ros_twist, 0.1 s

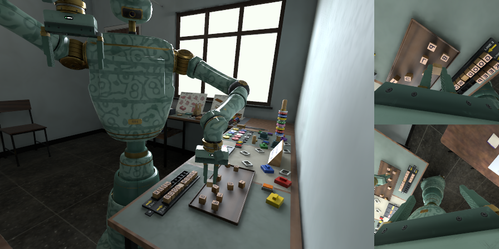R 385 -147 469, 0 0 -100, 0 -100 0, 110. L 437 255 91, 0 1 -100, -41 -91 -1, 21. Base. Camera 965 6 437, -93 27 -24, 27 96 4

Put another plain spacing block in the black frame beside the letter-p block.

right_twist: {linear: {x: 0.000, y: 0.000, z: 0.000}, angular: {x: 0.00, y: 0.00, z: 0.00}}
right_gripper: {position: 0.110}
left_twist: {linear: {x: -0.163, y: -0.168, z: -0.004}, angular: {x: -0.03, y: -0.01, z: -0.55}}
left_gripper: {position: 0.013}
cmd_vel: {linear: {x: 0.000, y: 0.000}, angular: {z: 0.00}}
